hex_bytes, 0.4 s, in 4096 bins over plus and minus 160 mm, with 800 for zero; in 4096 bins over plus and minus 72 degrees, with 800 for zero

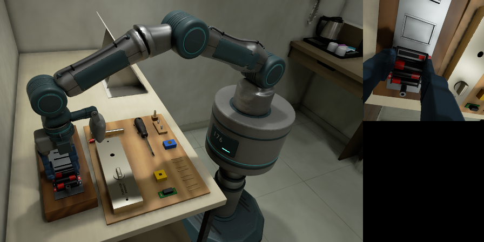R -249 585 525, 9 99 5, 89 -10 45, 49. Base. Camera 658, 7 59 80, 99 -11 0

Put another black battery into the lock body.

8008097F57F67FE7FF4A1800800800
